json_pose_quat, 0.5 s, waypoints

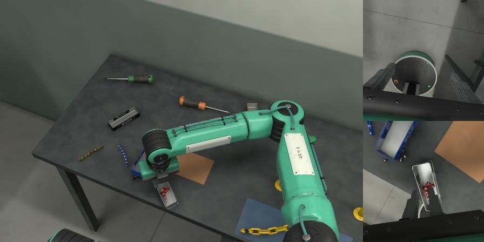R 513 -393 63, 1 0 -100, -74 -68 -1, 19. L 499 -33 213, 0 0 -100, 0 -100 0, 110. Camera 216 88 1115, 25 -55 -80, -91 -40 -1
{"right": {"position": [0.513, -0.393, 0.063], "rotation": [0.003, -0.916, 0.402, -0.006], "gripper": 0.019}, "left": {"position": [0.499, -0.033, 0.213], "rotation": [0.001, -1.000, 0.000, 0.001], "gripper": 0.110}}

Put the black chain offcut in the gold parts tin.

{"right": {"position": [0.609, -0.395, 0.067], "rotation": [0.002, -0.715, 0.699, -0.002], "gripper": 0.036}, "left": {"position": [0.500, -0.033, 0.212]}}
